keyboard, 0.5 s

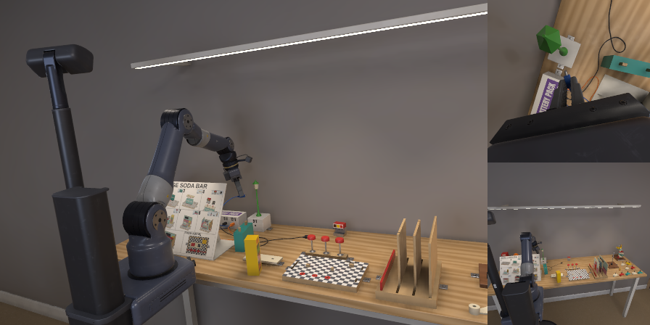R -57 442 1688, 22 97 2, 15 -1 -99, 11. Base. Camera 618, -2 18 98, 100 10 0

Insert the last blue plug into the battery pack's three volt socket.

> a106 f62 w47 q31 x11
